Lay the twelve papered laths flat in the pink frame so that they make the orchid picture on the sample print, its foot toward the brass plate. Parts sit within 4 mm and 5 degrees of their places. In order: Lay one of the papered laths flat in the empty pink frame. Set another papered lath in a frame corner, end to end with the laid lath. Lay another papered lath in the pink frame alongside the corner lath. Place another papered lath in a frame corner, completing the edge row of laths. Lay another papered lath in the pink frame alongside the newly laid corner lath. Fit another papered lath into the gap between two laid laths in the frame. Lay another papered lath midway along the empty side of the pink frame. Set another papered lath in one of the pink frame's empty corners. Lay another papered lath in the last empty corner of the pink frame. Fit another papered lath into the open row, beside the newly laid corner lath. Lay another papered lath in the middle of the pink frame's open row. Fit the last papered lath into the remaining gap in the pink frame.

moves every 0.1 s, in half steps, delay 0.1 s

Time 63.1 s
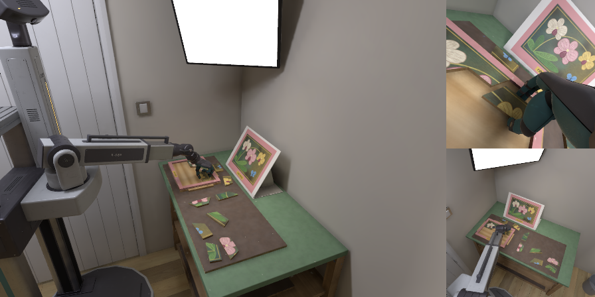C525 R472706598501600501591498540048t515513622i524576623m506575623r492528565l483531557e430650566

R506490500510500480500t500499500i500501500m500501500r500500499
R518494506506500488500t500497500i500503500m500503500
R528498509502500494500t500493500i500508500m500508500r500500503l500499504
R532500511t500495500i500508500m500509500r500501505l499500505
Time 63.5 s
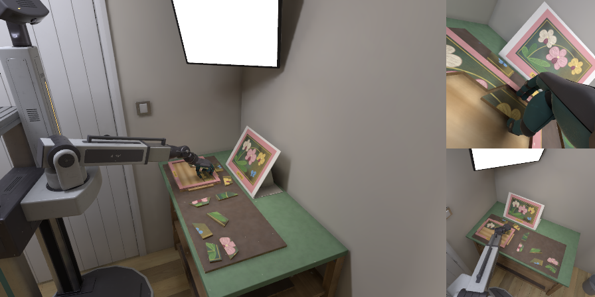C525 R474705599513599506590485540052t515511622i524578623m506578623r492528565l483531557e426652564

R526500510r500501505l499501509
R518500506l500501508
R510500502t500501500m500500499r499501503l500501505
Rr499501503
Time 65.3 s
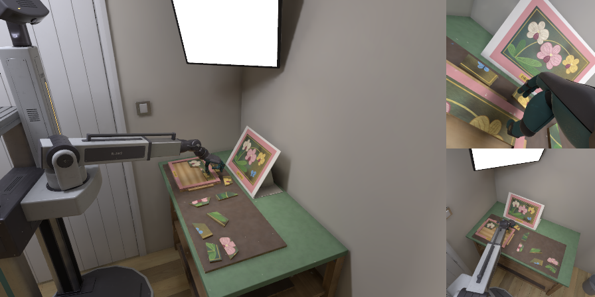C525 R489698597505600503595494530060t515510622i524585623m506585622r491531579l482532571e443645567

R574514485496518506500
R548516489498512502500
R528516493500508500500
R512510494
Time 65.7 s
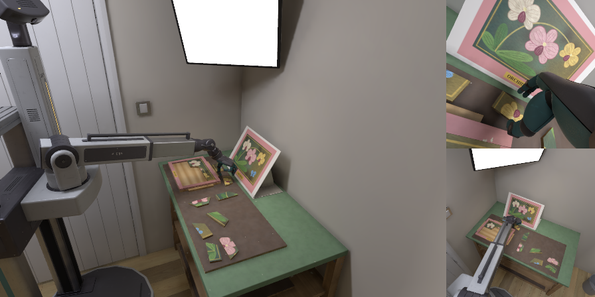C525 R505701594499600500599501517060t515510622i524585623m506585622r491531579l482532571e459646570

hold
hold
hold
R500512502
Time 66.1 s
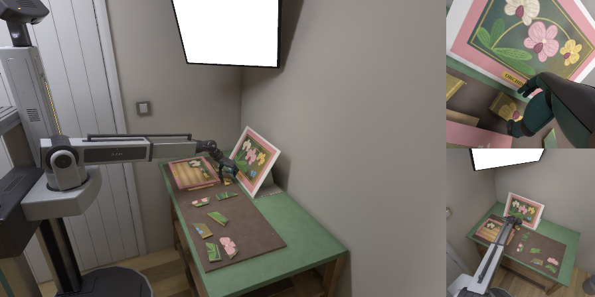C525 R506702593500600500599500516060t515510622i524585623m506585622r491531579l482532571e460647570

R500526502
R500530500
R500528500
R502522500
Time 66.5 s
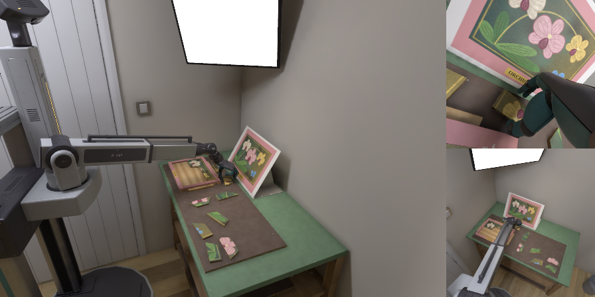C525 R506707593500600500599500516060t515510622i524585623m506585622r491531579l482532571e460651570

R502518498
hold
hold
hold
Rt500502500i500497500m500497500
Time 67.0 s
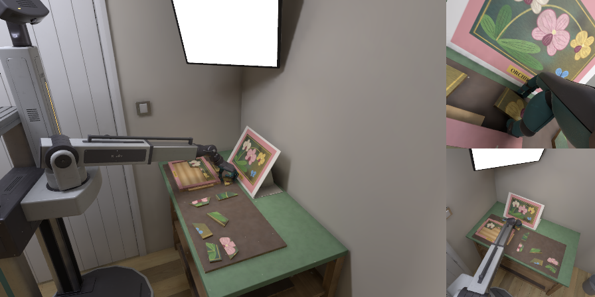C525 R506710594499600500599501516060t515511622i524585623m506585622r491531579l482532571e461653570

R500504498t500504500i500496500m500495500
Ri500496500
Rt499503500i500496500m500496500
Ri500496500m500496500
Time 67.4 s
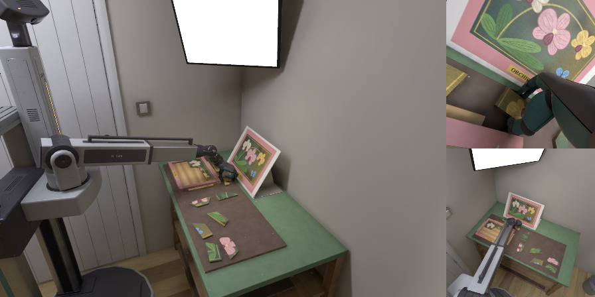C525 R506710594499600500599501516052t516514622i524581623m506580623r491531579l482532571e460654570

Ri500496500m500496500
Rt499503500i500496500m500496500
Rt499499500i500495500m500501500
Ri500498500m500501500
Rt500505500i500497500m500497500r500500498l501500499
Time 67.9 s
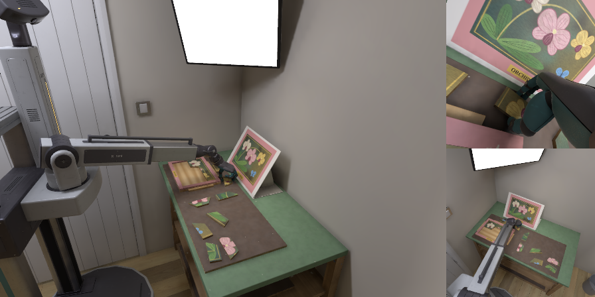C525 R506710594500600500599500516048t516515622i524577623m506577623r491531579l482532571e460654570

Rt501512498i500495499m500494499r500499496l501499497
Rt501517497i499493499m500492498l502499496
R502492500i499493499r500499496l502499496
R502478500t501516497i499491499m500492498r500499496l502500496
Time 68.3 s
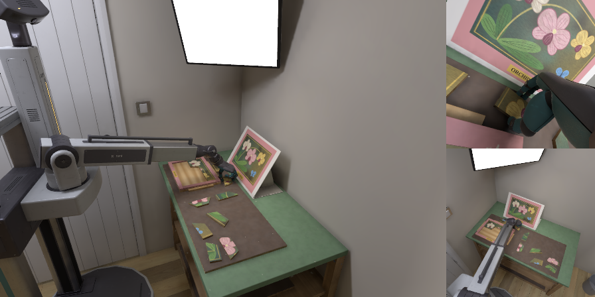C525 R506710593500600500599500516045t516516622i524576623m506576623r492530576l482531568e460654570

R500462498500498500500r500499496l501499496
R496452498500492500500r500499496l501499496
R492454498500480500500r500499496l501499496
R486466496500464500500r500499496
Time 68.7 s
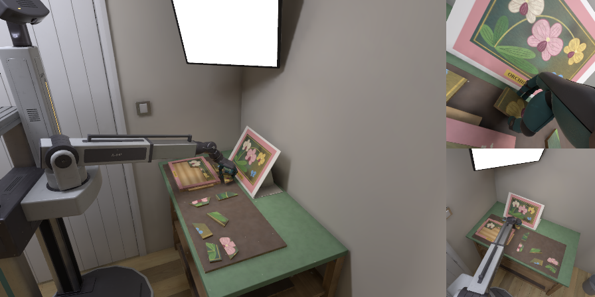C525 R506703594500600500598500518045t516516622i524576623m506576622r492529572l484530563e460648570

R478478496500448500500r500499496l500500498
R470490497502436500500r500499496l500500498
R466498495502426502500
R466500495502422502500r500500496l500501499
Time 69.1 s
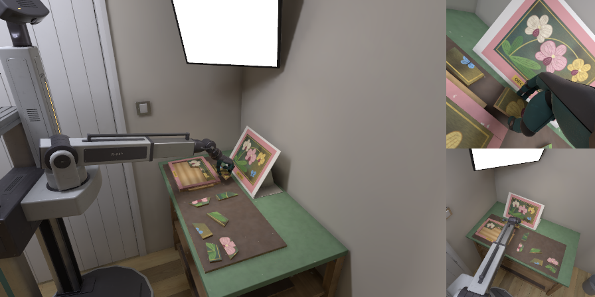C525 R501698593500600500586500551045t516516622i524576623m507576622r492528568l484530559e459643562

R466500497502422502500
R466500497502420500500
R464500497502420502500
R464500497500420502500
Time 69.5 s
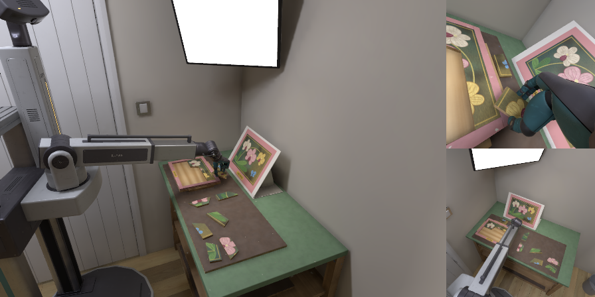C525 R493698593500600500544500590045t516516622i524576623m507576622r492528565l483531557e463643554

R466500497500420502500
R466500495500420502500
R466500495500422504500
R464502497500420504500
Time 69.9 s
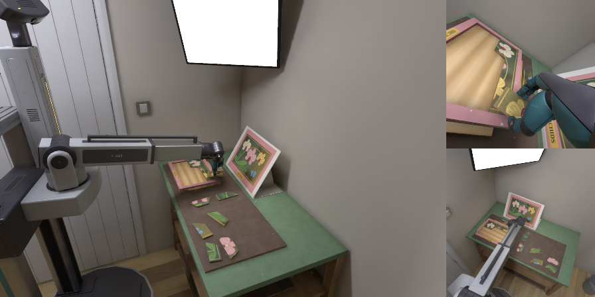C525 R485698592501600500487500599045t516516622i524576623m507576622r492528565l483531557e471643553

R464502497500420502500
R464500497500420502500
R464500495500420502500
R464500497500420502500
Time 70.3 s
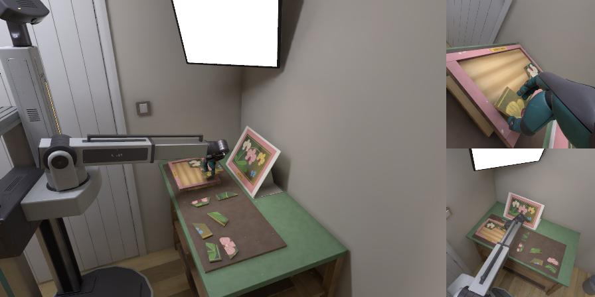C525 R478698592501600501434500575045t516516622i524576623m507576622r492528565l483531557e477644560

R464500497498420500500
R464498497498420498500
R464498495498422498500
R464500495498422498500
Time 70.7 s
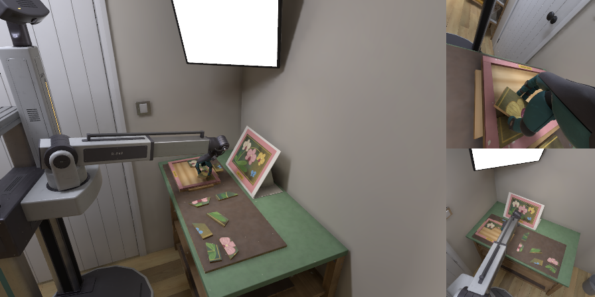C525 R470698592502600502404501526045t516516622i524576623m507576622r492528565l483531557e476643573

R468504497498428498500
R472510499496440498500
R480514498496456498500
R488516498498472500500
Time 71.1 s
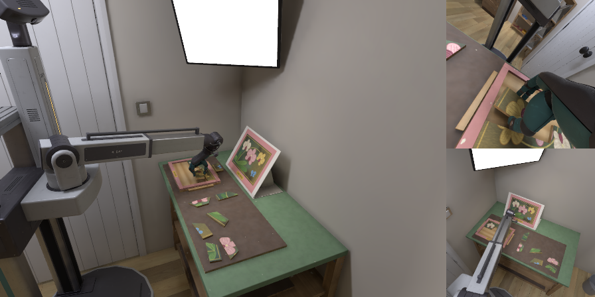C525 R463699591503600502403503475045t516516622i524576623m507576622r492528565l483531557e468644584

R496512498498486500500
R500506498
hold
R500500498
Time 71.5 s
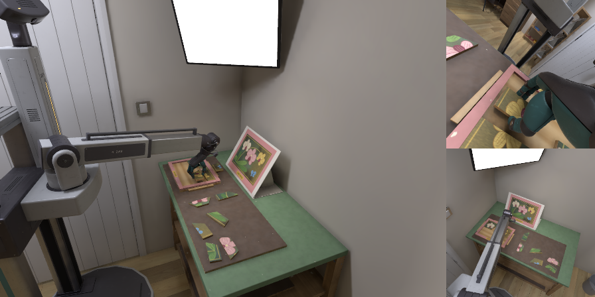C525 R461702591503600501407503462045t516516622i524576623m507576622r492528565l483531557e465646588

hold
R500502498
R502508494
R502514494
R502518496
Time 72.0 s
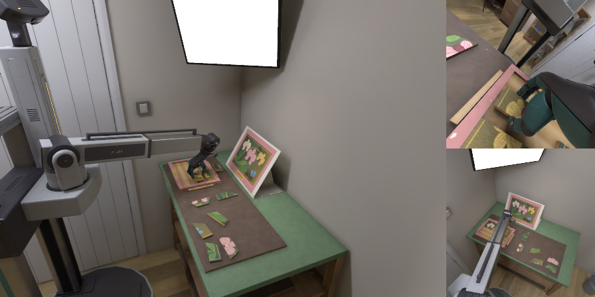C525 R461702591503600501407503462045t516516622i524576623m507576622r492528565l483531557e465647587

R502518498
R504514496
R502508496
hold
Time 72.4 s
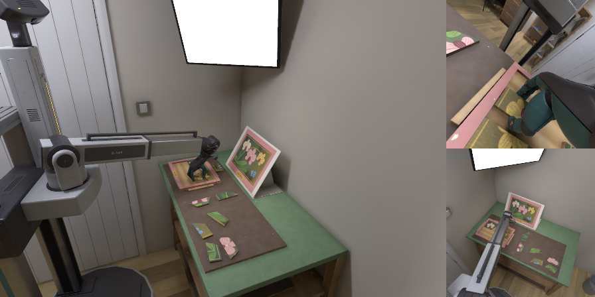C525 R461706590503600501407503462045t516516622i524576623m507576622r492528565l483531557e465650587

hold
R502500498
hold
Rt501508499i500496500m500496500l501500500
R502498498t500499500i500499500m500499500r500500501l499500500
R500494498504500496500i500501500m500501500r500500501l499500500
R498492498508500486500r500500499l500500501
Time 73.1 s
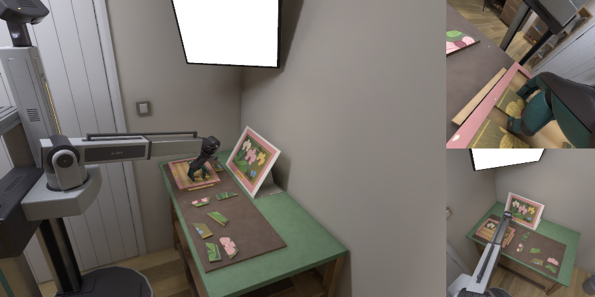C525 R461706590503600502407504462047t516514622i524576623m507576623r492528566l483531557e465650587

R502492498508500484500t500499500i500501500m500501500r500500499l501500500
R512494504506500486500i500501500m500501500
R524496508t500495500i500505500m500505500r500500501l500500501
R530498511t500495500i500507500m500507500r499501505l500500503
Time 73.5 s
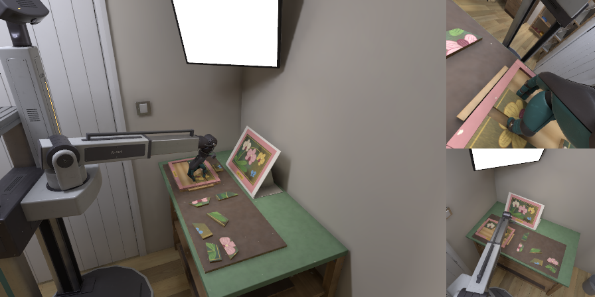C525 R463705591513599506408515463050t516513622i524578623m507578623r492528565l483531557e461647585

R526500510t500497500l500500508
R520500506l500500505
R512500502500500498500t499501500r500502506l500501508
R506500500i500501500m500501500r500502506l500501506
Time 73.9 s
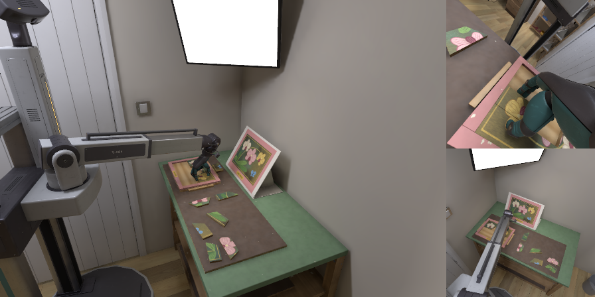C525 R468705593514599506408515463060t516509622i524584623m507584623r491529571l483531563e466647587

hold
Rr500501503
Rl500501502
R498500498l500501502
R492498494l500501502
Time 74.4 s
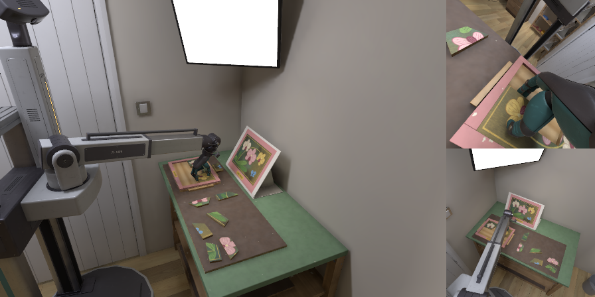C525 R468705593514599506408516463061t515510622i524586623m507586623r492531578l482532568e466647587

R490492494
R492480494
R496472492500502502500l500500501
R504468486500508506500
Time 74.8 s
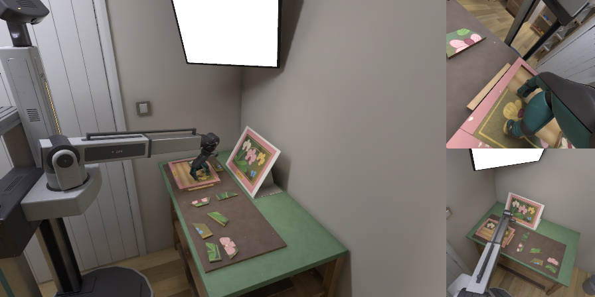C525 R466703592514599506408516463061t515510622i524585623m507585623r492531578l482532570e464645586

R511474470500520508500
R521488448500536512500
R529498423498552516500
R534502403498566516500
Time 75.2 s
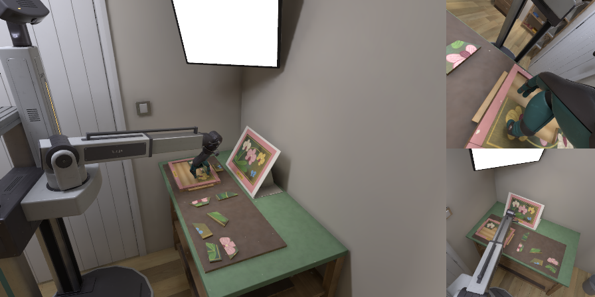C525 R468698586510599504403510477061t515510622i524585623m507585623r492531579l482532570e469641578

R538500391498574514500
R540500385498578510500
R540500385498578506500
R536500385500578502500
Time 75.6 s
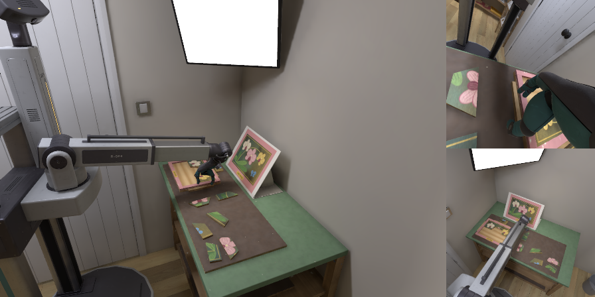C525 R475698563501600500404500530061t515510622i524585623m507585623r492531579l482532570e480644547

R536500383500578500500
R536500385500576500500
R538500387500576500500
R538500387500578500500
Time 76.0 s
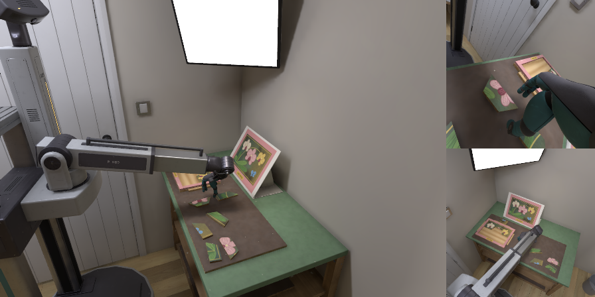C525 R483698539499600500437499578061t515510622i524585623m507585623r492531579l482532570e480644514

R538502387498578498500
R538502385498576498500
R538500385498578498500
R538500385498578500500
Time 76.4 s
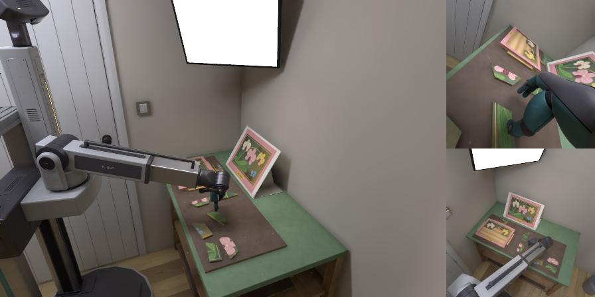C525 R490699514499600501490499599061t515510622i524585623m507585623r492531579l482532570e473644486

R538500387498578500500
R538500385498578498500
R538500387496576498500
R536502389496576498500
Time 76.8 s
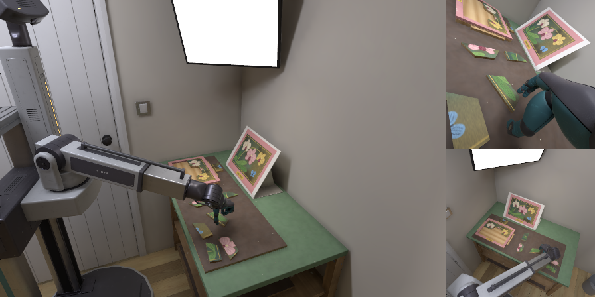C525 R498698490499600502547499588061t515510622i524585623m507585623r492531579l482532570e465644466

R534502399496570498500
R530500413498560498500
R523508438498542500500
R513520464496526500500
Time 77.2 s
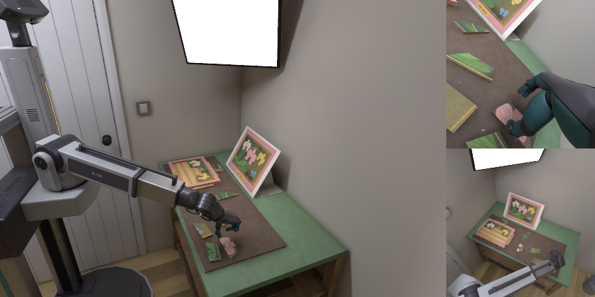C525 R505698468499600502585500553061t515510622i524585623m507585623r492531579l482532570e460643454

R508528484496512500500
R504530496
R502524500498500498500
R502512502
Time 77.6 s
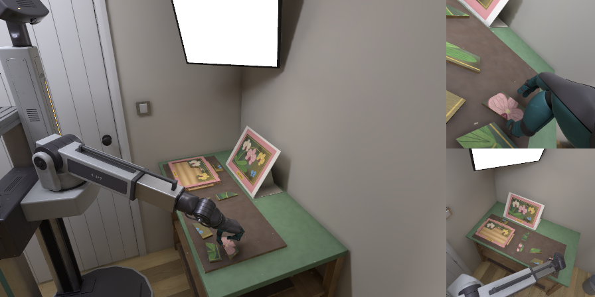C525 R507704462499600501591500542061t515510622i524585623m507585623r492531579l482532570e460647453

hold
hold
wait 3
R500502502
hold
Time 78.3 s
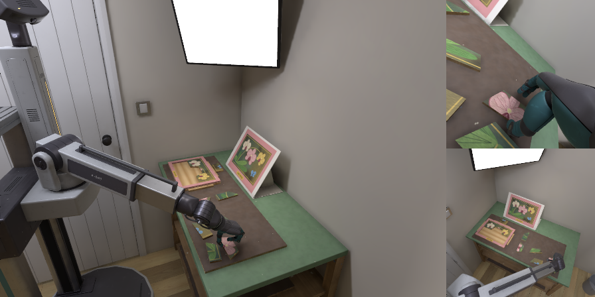C525 R507705463500600500591500542061t515510622i524585623m507585623r492531579l482532570e460649453

hold
hold
R502512502
R504522502
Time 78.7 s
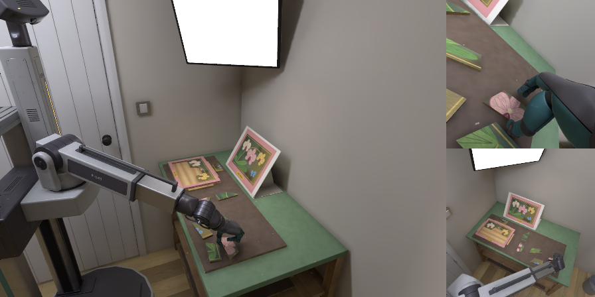C525 R507705463500600500591500542061t515510622i524585623m507585623r492531579l482532570e460649453

R504524502
R502520500
R500512500
hold
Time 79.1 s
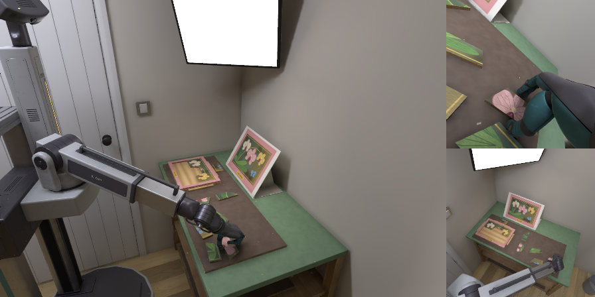C525 R507710463500600500591500542061t515510622i524585623m507585623r492531579l482532570e460653453

hold
Rt500503500i500496500m500497500
Rt500505500i500495500m500495500
Ri500495500m500495500
Ri500495500m500495500
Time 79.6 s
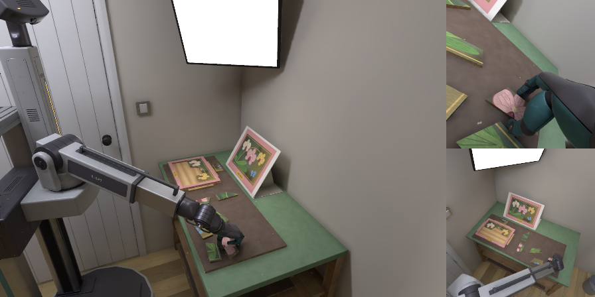C525 R507710463500600500591500542055t515512622i524581623m507582623r492531579l482532570e460653453

Ri500495500m500495500
Rt500503500i500495500m500495500
Rt500503500i500495500m500495500
Rt500499500i500499500m500495500
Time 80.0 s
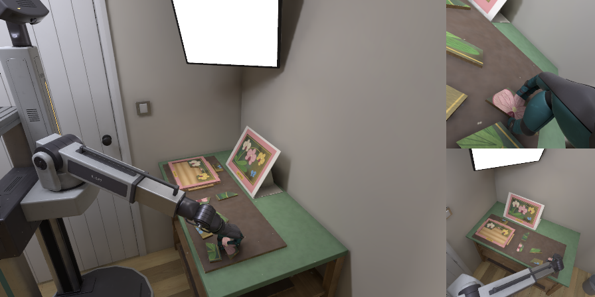C525 R507710463500600500591500542047t515514622i524576623m507576623r492531579l482532570e460653453

Rt501505499i499498500m500498500r500500499
Rt501512498i499495500m500496499r500499496l501500497
Rt501518497i499493499m499494498l501499496
Rt501516497r500499496l502499496
R502492500t501517497i499490499m500491498r500499496l502499496
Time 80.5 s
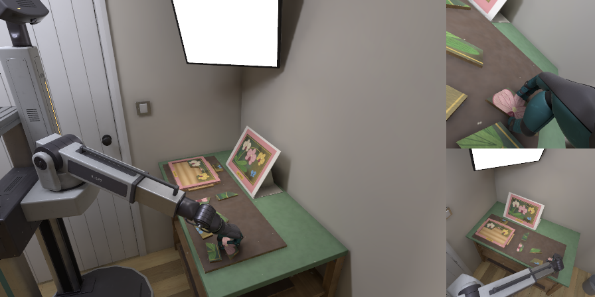C525 R507710463500600500591500542045t515515622i524575623m506575623r492531576l483532567e460653453

R502478500r500499496l501500496
R498464506r500499496l501499496
R496454514r500499496l501499496
R489454534m499491498r500499496l501500496
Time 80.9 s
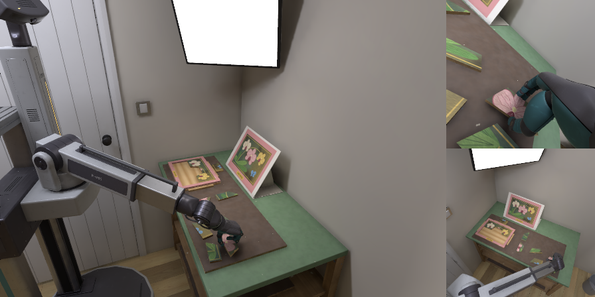C525 R507705464500600500591500542045t515515622i523575623m507575623r492530571l484531562e460650454

R479464560r500499496
R468478587r500499496
R460490611500502502500r500500496l500500498
R454498625
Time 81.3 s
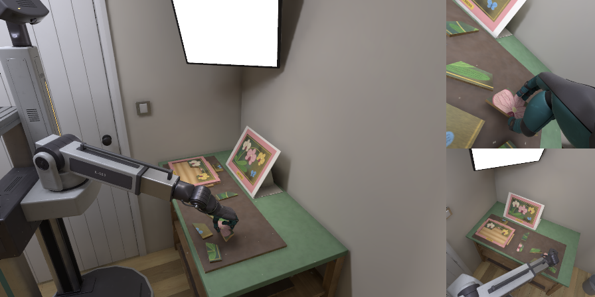C525 R501698479500600500591500542045t515515622i523575623m506575623r492528567l484531558e455643464

R450500631
R450500631502500500500r500500497
R450500633
R452500629502502500500
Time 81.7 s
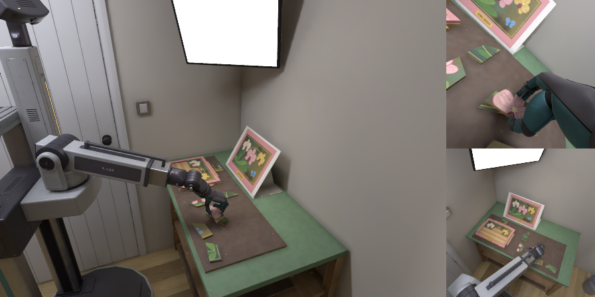C525 R491698507499600500591501541045t515515622i523575623m506575623r492528565l484531556e444642488

R452500631
R450500633
R450500633
R452500629
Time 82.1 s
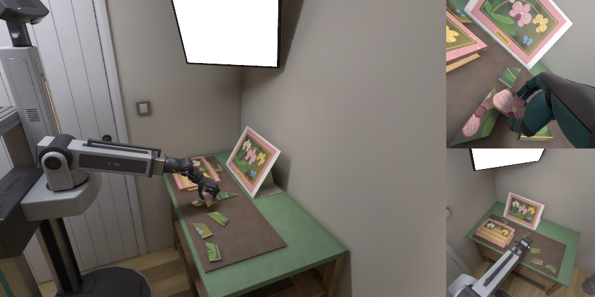C525 R480698536500600500592500540045t515515622i523575623m506575623r492528565l484531556e434641511

R452500629
R452500633502502500500
R452498631t500517497i500491499
R450498633
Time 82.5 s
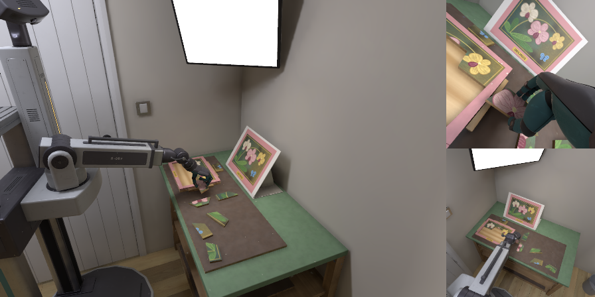C525 R469698564500600500592500539045t515515622i523575623m506575623r492528565l484531556e426641534

R452500631
R452500631
R452500627502502502500
R458502617
